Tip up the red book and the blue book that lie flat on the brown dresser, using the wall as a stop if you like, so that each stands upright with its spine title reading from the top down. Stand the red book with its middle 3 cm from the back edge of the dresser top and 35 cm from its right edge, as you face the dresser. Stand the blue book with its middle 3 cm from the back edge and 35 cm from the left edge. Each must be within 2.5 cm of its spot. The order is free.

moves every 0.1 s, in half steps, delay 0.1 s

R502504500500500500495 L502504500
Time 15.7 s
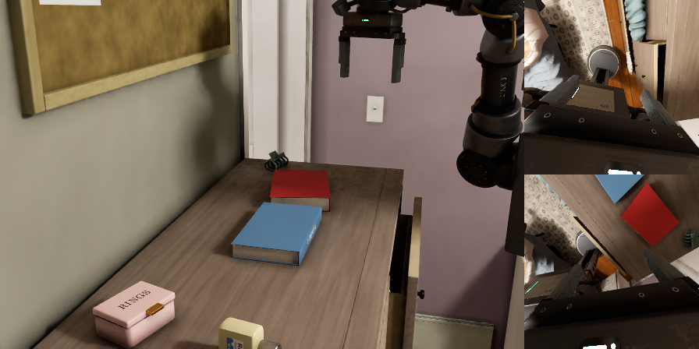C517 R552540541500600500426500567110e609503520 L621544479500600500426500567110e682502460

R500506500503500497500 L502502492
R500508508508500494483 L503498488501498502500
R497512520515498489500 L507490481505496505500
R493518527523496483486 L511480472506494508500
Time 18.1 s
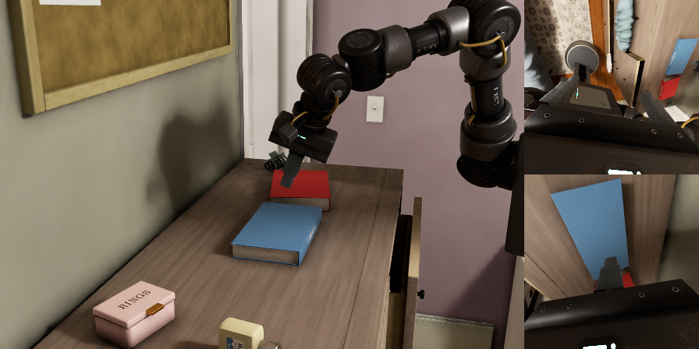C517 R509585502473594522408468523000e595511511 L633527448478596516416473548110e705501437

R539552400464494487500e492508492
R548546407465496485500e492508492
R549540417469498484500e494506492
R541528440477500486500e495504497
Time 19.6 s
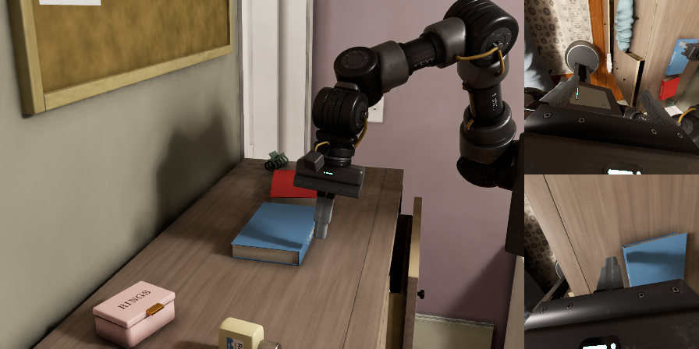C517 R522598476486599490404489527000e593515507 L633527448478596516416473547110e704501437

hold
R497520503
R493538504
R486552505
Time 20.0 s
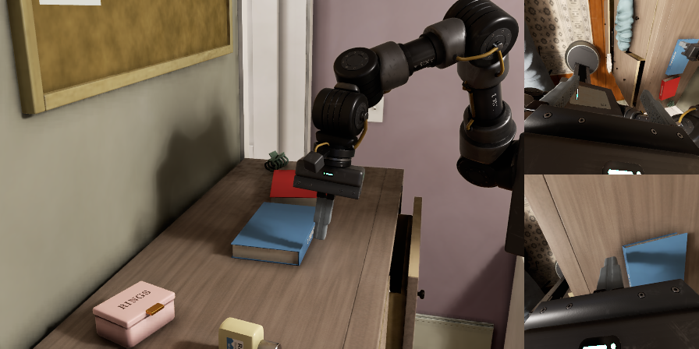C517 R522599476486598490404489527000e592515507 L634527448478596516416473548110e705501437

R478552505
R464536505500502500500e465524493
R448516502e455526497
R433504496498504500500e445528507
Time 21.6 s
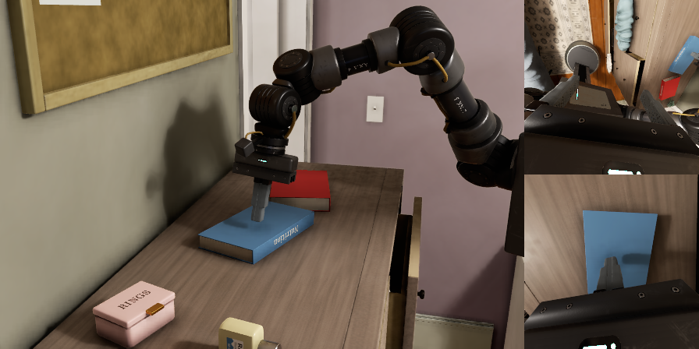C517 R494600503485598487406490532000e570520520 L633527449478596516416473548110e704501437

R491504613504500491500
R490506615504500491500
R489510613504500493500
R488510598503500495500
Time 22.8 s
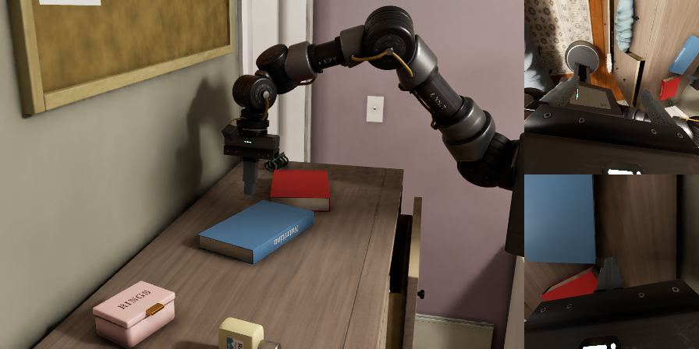C517 R490602542494599492405497532000e560520540 L634527448478596516416473548110e705501437

R517540496
R526532486
R540520473500502500500
R553508461500504500500
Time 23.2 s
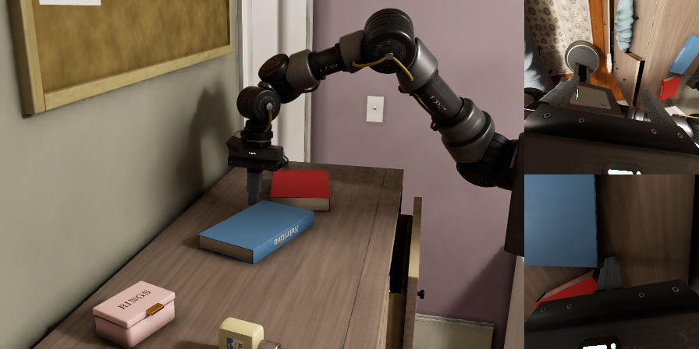C517 R493608541494599492405497532000e561521535 L633527448478596516416473548110e705501437

R559500451498508500500
R561500445499510498500
R556500442499514498500
R550502438499516498500
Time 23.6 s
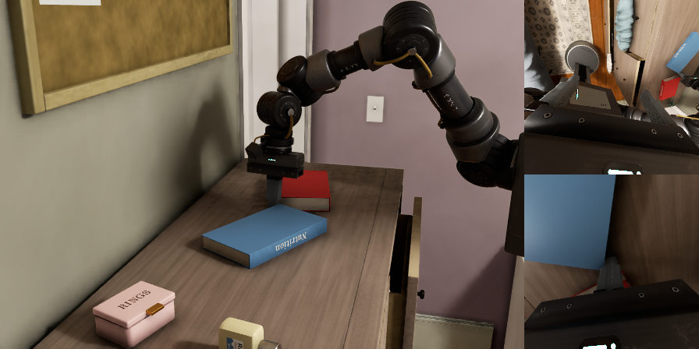C517 R504609533494599491407498537000e569518526 L634527448478596516416473548110e704501437

R547502435499518498500
R543502432499518498500
R540500430499520498500
R532494436499522498500
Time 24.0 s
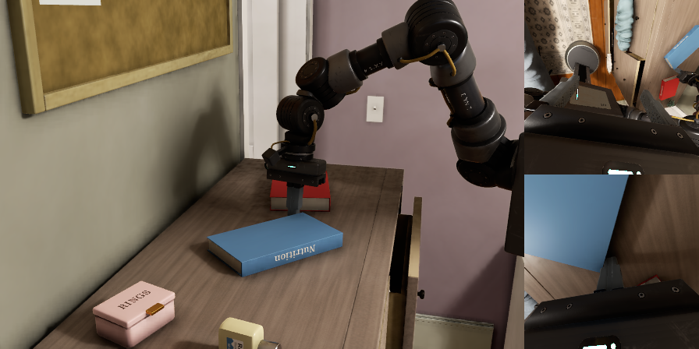C517 R514609520494599491412499548000e578515518 L633527448478596516416473548110e704501437

R521474458498514500500
R513456481498504501500
R524458477492490506500
R543474461486480513500
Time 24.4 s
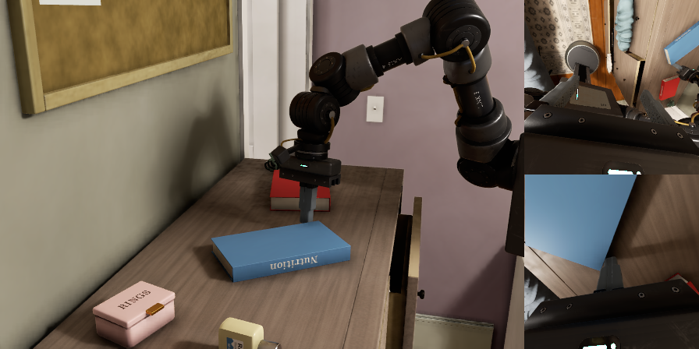C517 R519604510494599491418500557000e586513516 L634527448478596516416473548110e705501437

R557486444484474517500
R565492436483472518500
R566498434483470518500
R561504437481472518500e564488491
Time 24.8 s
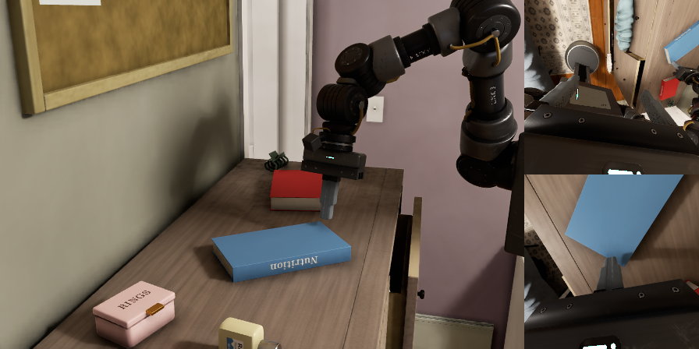C517 R529600501486597479410496543000e599509513 L634527449478596516416473548110e704501437

R552508449484476515500e550490496
R541506461487480511500
R522504477492488506500
hold
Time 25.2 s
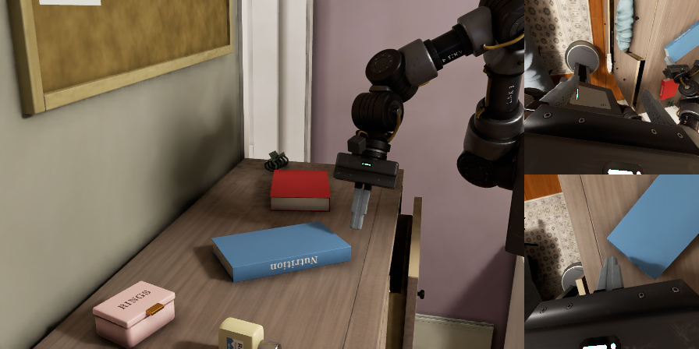C517 R541601489480592465404489527000e610508510 L634527448478596516416473548110e704501437

R500504498
hold
hold
hold
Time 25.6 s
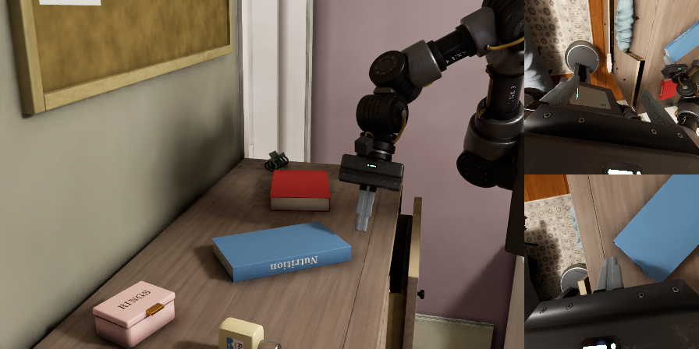C517 R542601488480591464404489525000e610508510 L634527448478596516416473548110e704501437

R498516501500498500500
R494532501502496500500
R488540497
R481538493502496500500
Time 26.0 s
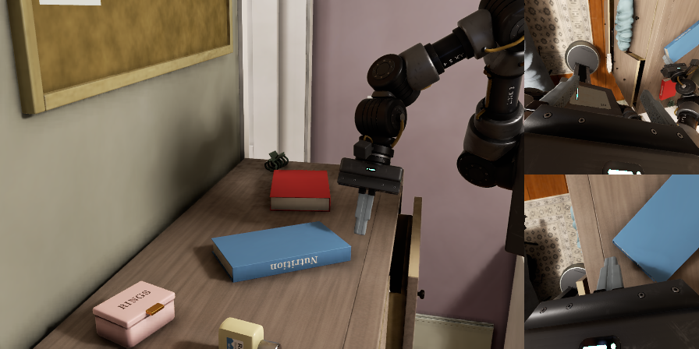C517 R541604488480591464404489524000e608509509 L634527448478596516416473548110e704501437

R472526481500500502500
R464512469497504503500
R459502457497508505500
R455502450499508506500e488516483
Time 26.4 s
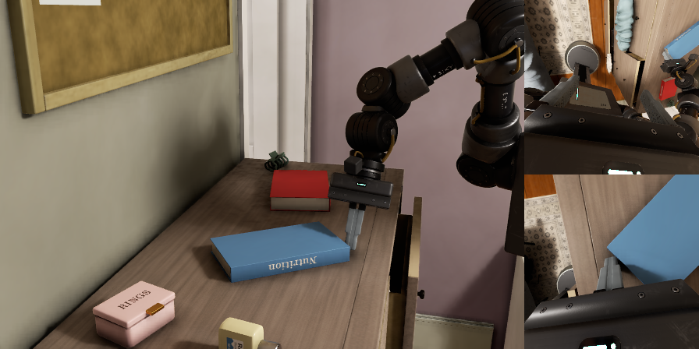C517 R536609485479591464404488524000e603513505 L633527448478596516416473548110e704501437

R452504445498508508500e488518483
R447504446498508508500
R446504450498508508500
R445502456498508508500
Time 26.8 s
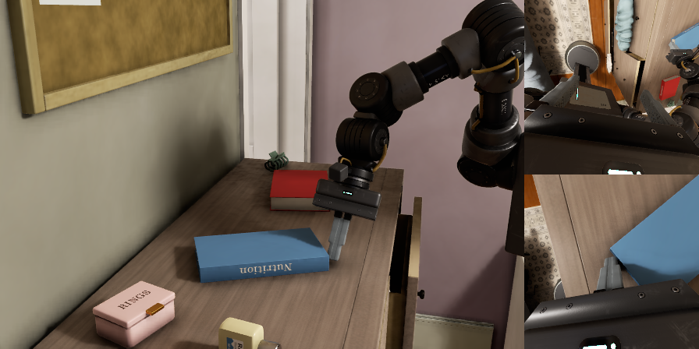C517 R525609473473589464406483530000e598518500 L634527448478596516416473548110e704501437

R453502464498506508500
R462502472499504506500
R475502484
hold
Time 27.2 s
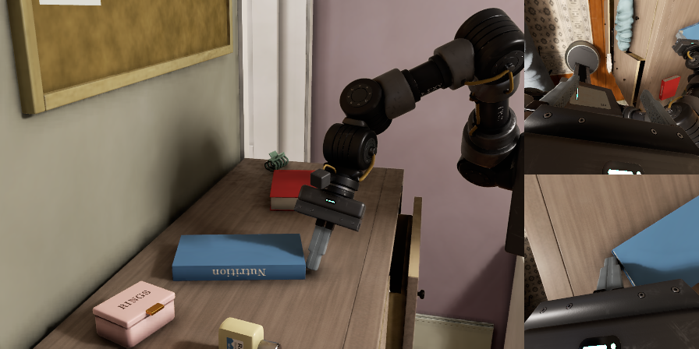C517 R517609466468588465408480533000e595522497 L634527448478596516416473548110e704501437

hold
hold
hold
R484502496501500502500
R466502489501502504500
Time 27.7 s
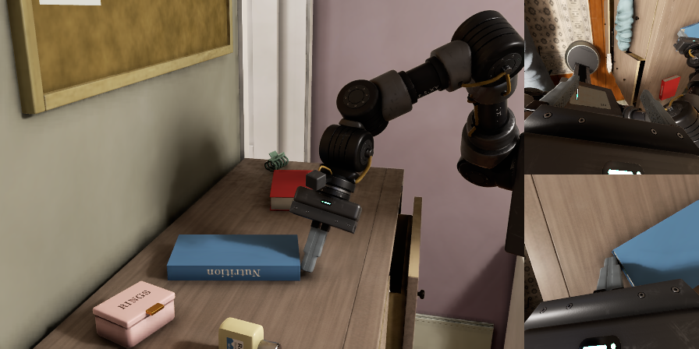C517 R516609465467588464408480534000e594522497 L634527448478596516416473548110e705501437

R447502483502502507500
R436504482502502507500
R433504481502502507500
R433504481502502507500
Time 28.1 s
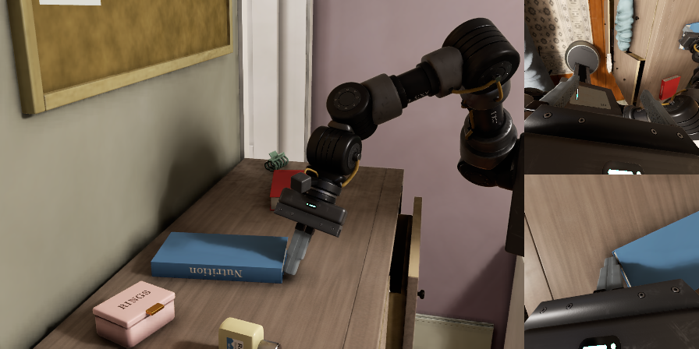C517 R505609462463587466409475534000e587527496 L634527448478596516416473548110e705501437

R432504483502502509500
R434502484500502508500
R447502489501500506500
R460502496501500504500
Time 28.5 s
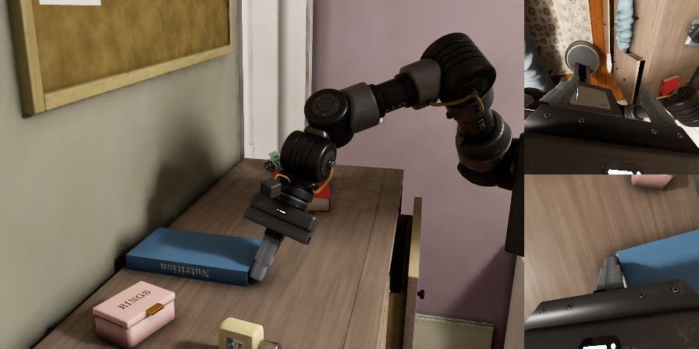C517 R493609458459585468411471535000e580532496 L634527448478596516416473548110e705501437

R474502504
R484502504
R491500504
hold
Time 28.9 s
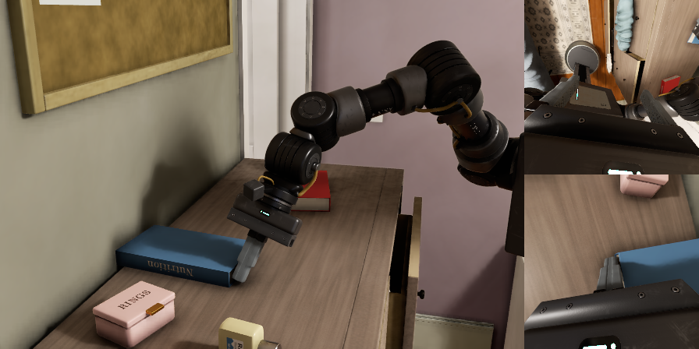C517 R487609458458585468411469535000e575534497 L634527448478596516416473548110e705501437

hold
hold
R488502505
R484502508
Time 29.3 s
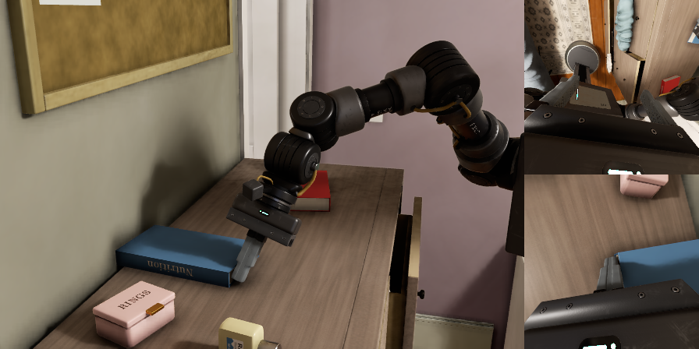C517 R487609458458585468411470535000e575535497 L634527448478596516416473548110e705501437

hold
hold
hold
R492502506
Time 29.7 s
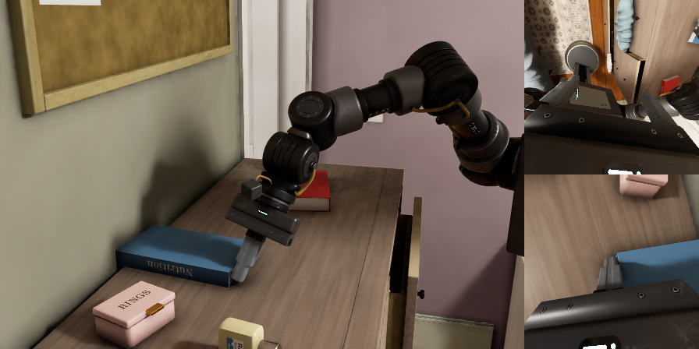C517 R487609458459585468411470534000e574535498 L635527448478596516416472548110e705501437

R499500506
R504502509
R505502514
R499502514
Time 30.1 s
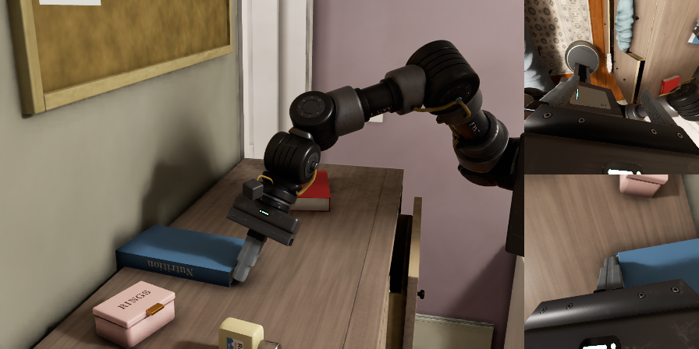C517 R487609458458585468411470535000e575534497 L634527448478596516416473548110e704501437

R492500515
R489488510500502502500
R486472507497504505500
R485448502492504506500
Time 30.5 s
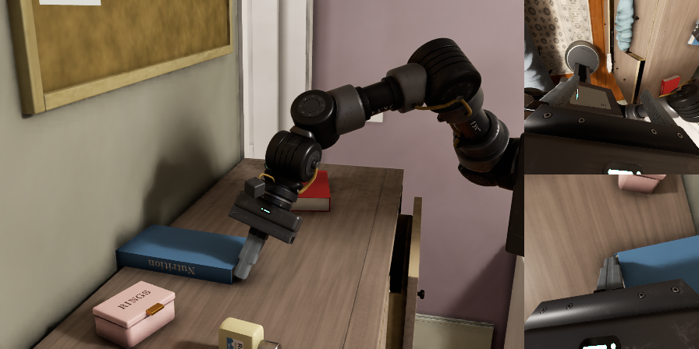C517 R488608460458585468411470535000e575533498 L634527448478596516416473548110e705501437

R483432504490504508500
R478422507489504510500
R473424510489504510500
R464426512489502510500
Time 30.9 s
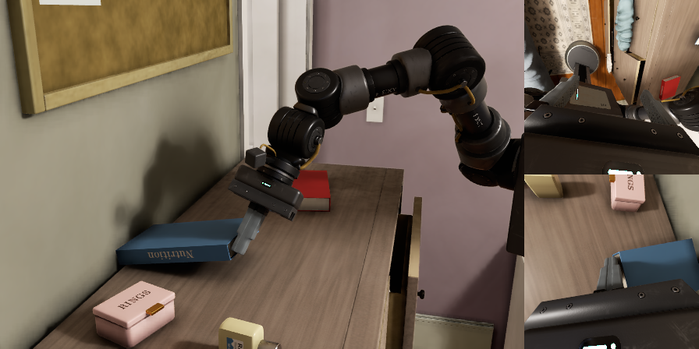C517 R487595460455581463413469538000e578528502 L635527448478596516416472547110e705501437

R460430513489502510500
R453436515487504511500
R445438515486506513500
R494508501500500500510
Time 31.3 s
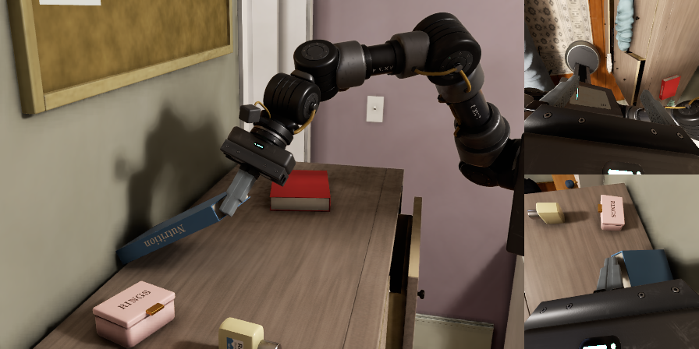C517 R482580461451576458415468541000e577523508 L634527448478596516416472548110e704501437

R494506501500500500505
hold
hold
hold
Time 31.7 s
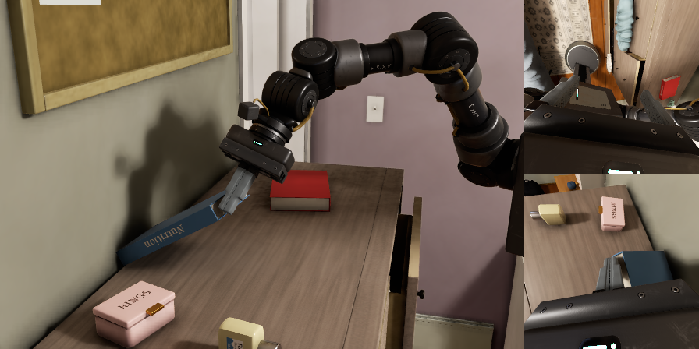C517 R482580461451576457414468541000e577523508 L634527448478596516416473548110e704501437

R491508504
R489510503
hold
hold
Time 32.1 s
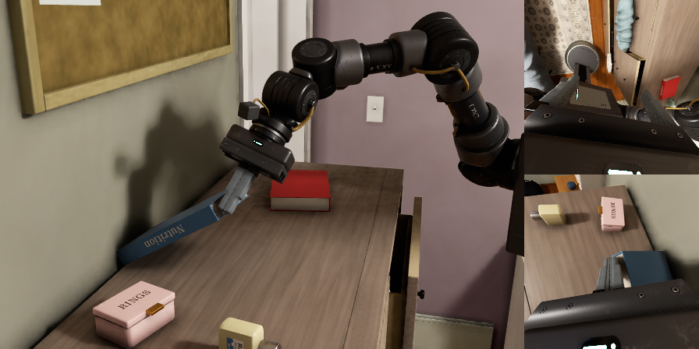C517 R482580461451576457415468541000e577523508 L634527448478596516416473548110e704501437

hold
R488502505500504502500
R484494506499506506500
R475478510496506509500
R466466512492504508500
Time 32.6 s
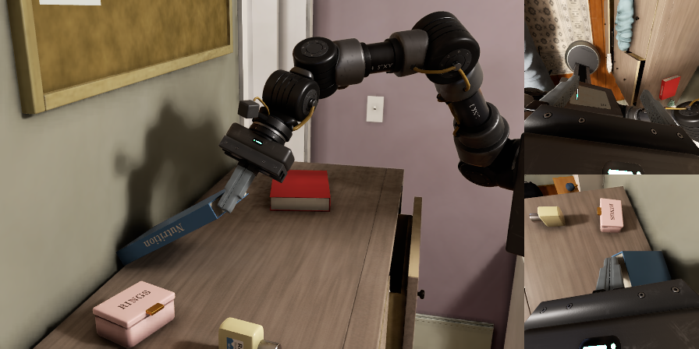C517 R482579461449575457416467542000e577523508 L634527448478596516416473548110e705501437

R457458514489504512500
R453458515486504513500
R447462514486504513500
R445464513486504513500
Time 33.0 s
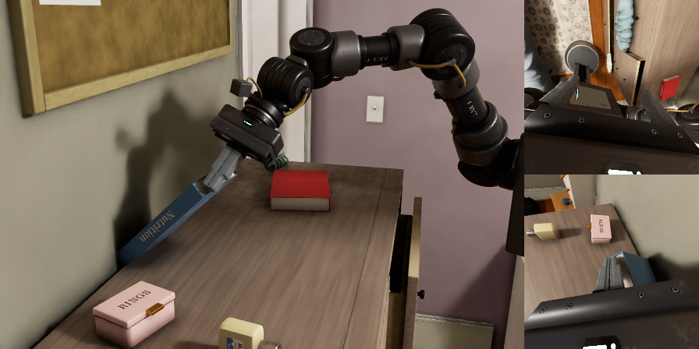C517 R475570463443567454419464547000e576521511 L634527448478596516416473548110e704501437

R450474510487504511500
R460482511489504510500
R476494506
hold
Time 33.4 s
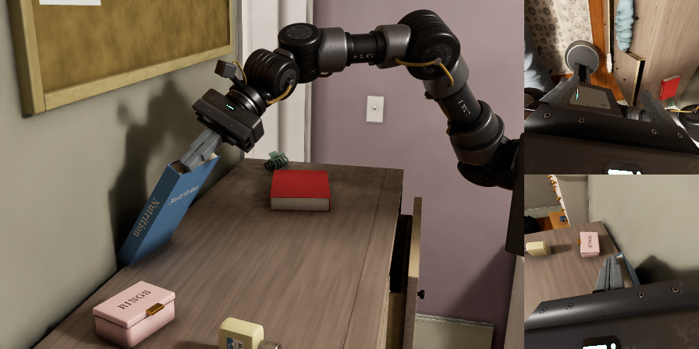C517 R466562465437558449423462552000e571522515 L634527448478596516416473548110e704501437

hold
hold
R487502503498502501500
R474496506495502505500
R459488508494502509500
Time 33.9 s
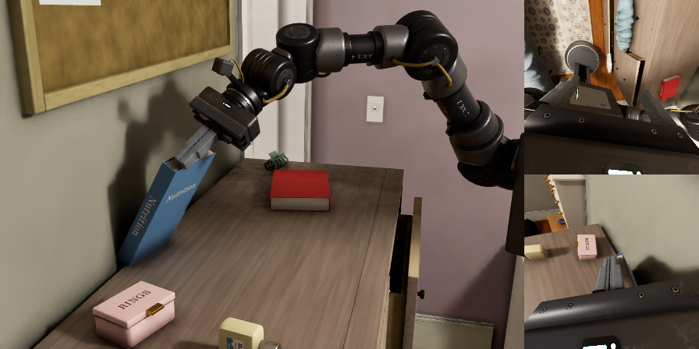C517 R464561465435557449425461553000e571522516 L634527448478596516416473548110e705501437

R446484511491504510500
R436484517491506512500
R435488523493508513500
R441488529494508515500
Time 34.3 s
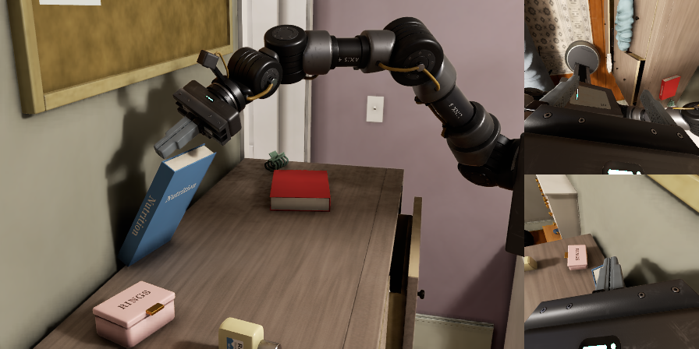C517 R455557467430549448429459557000e564526519 L634527448478596516416473548110e705501437

R451488533494508515500
R467490527495508513500
R478494521495506511500
R489500510
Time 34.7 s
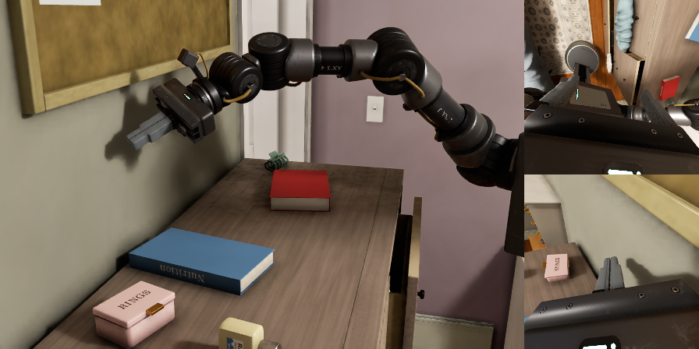C517 R443555473423540450436455563000e559530521 L633527448478596516416473548110e704501437

hold
R500502500
hold
hold
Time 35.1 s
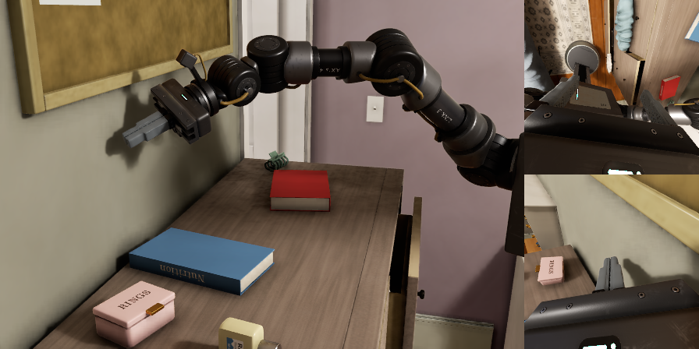C517 R442555475421537451438454564000e558530521 L633527448478596516416473548110e705501437

hold
hold
R502502499
hold
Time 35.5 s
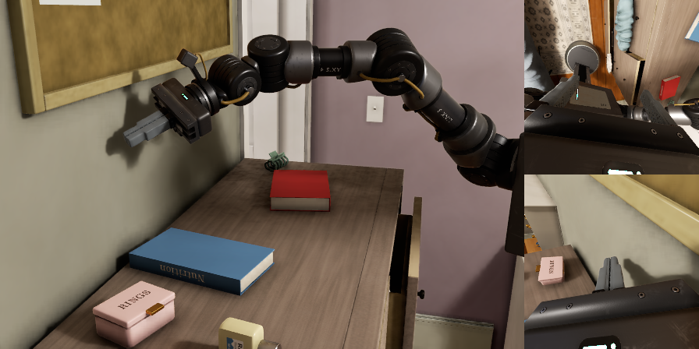C517 R442554475421537451438454564000e559530521 L634527448478596516416473548110e704501437

hold
hold
R515510498500500498500
R531522493503498495500
R554540489509498490500
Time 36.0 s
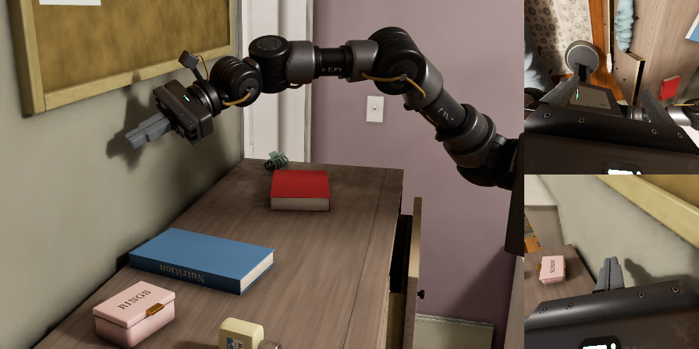C517 R444556474422538450438455564000e559529521 L633527448478596516416473548110e704501437

R576554486512496484500
R589562481514496483500
R595566482515496481500
R595568484515496481500
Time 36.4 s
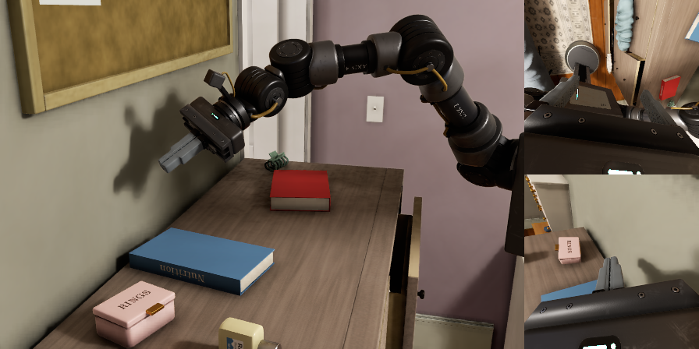C517 R459566471427550452432456558000e569524515 L634527448478596516416473548110e704501437

R595570484515496481500
R593568484515494481500
R593568482515494479500
R593568484515496479500
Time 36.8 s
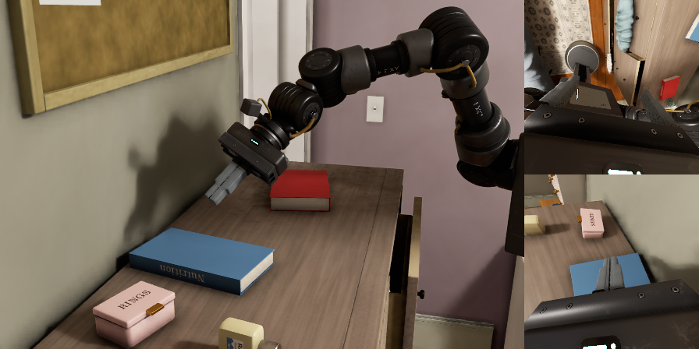C517 R478580468436563456424460552000e581521507 L633527448478596516416473548110e704501437

R595568482515496481500
R590564485515496481500
R584560486513496482500
R566548490510496486500
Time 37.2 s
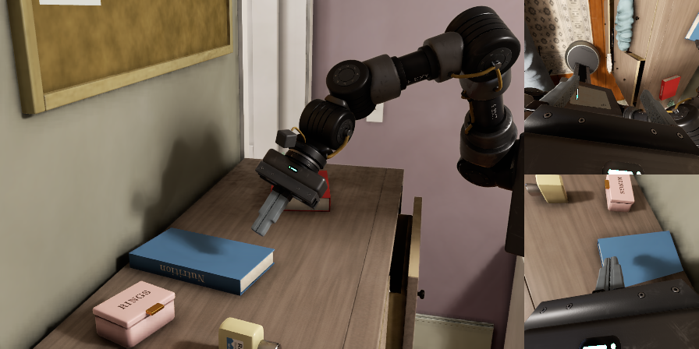C517 R497593465447575462418465545000e592520500 L634527448478596516416473548110e704501437

R543532494506498491500
R519516498503498495500
R506508499
hold
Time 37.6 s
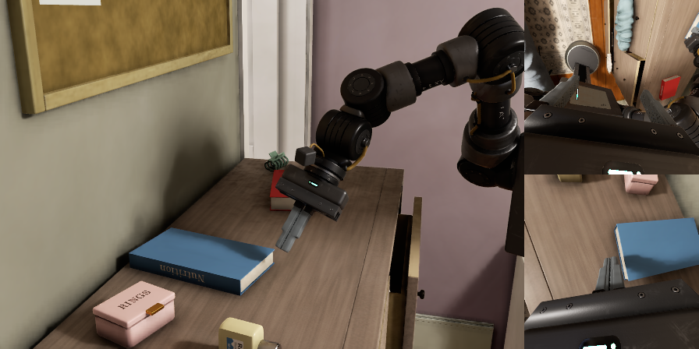C517 R505598464452580464415468543000e597521497 L634527448478596516416473548110e704501437

hold
hold
hold
hold
R498502500
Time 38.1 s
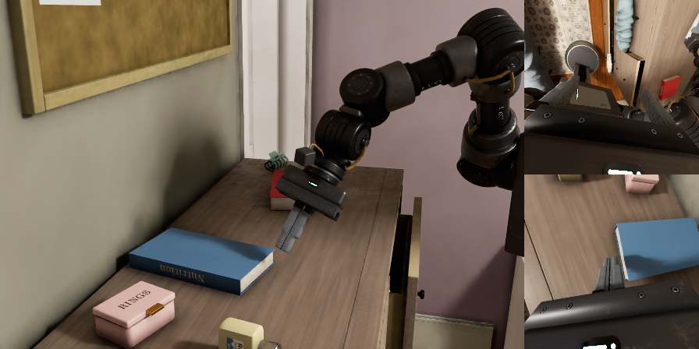C517 R505599464452580464415468542000e597521497 L634527448478596516416473548110e704501437

hold
hold
hold
hold
R496522499
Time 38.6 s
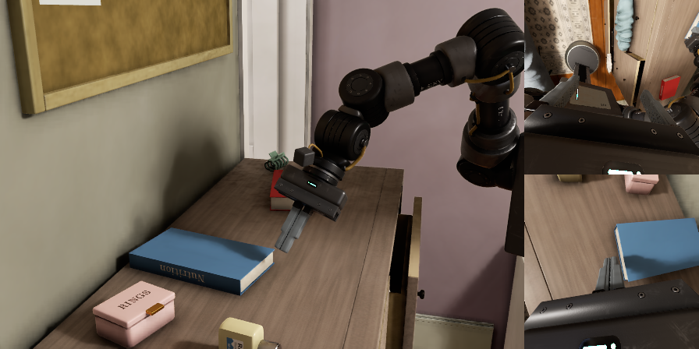C517 R505599464452580464415468542000e596521497 L633527448478596516416473548110e704501437

R488542499
R479552501
R472546503
R470528513505500495500
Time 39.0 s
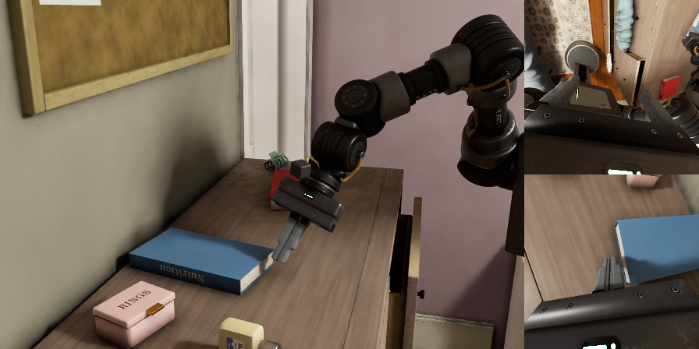C517 R503605464452580464415468542000e593524495 L634527448478596516416473548110e705501437

R470512523508500492500
R469502534510498492500
R469502536510494494500
R473502526507492498500
